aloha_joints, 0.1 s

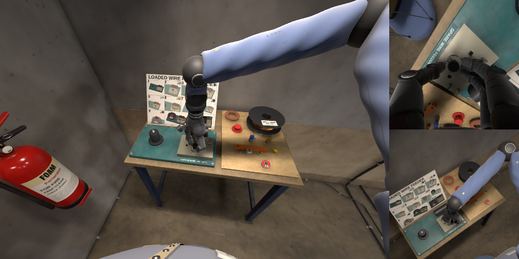R joints 109 14 -107 121 -70 9 160, 570 71 75, 0 1 -100, 82 58 0, 34, tips 0 -31 176, 15 26 178, -15 25 178. Torso joints 604. Camera 137 9 612, 70 11 -71, 15 -99 0
[1.895, 0.247, -1.860, 2.104, -1.230, 0.165, 2.794, 0.22, 0.000, -0.031, 0.176, 0.015, 0.026, 0.178, -0.015, 0.025, 0.178, 0.604]

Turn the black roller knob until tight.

[1.896, 0.245, -1.860, 2.104, -1.230, 0.165, 2.792, 0.23, 0.000, -0.029, 0.176, 0.015, 0.028, 0.178, -0.015, 0.028, 0.178, 0.604]
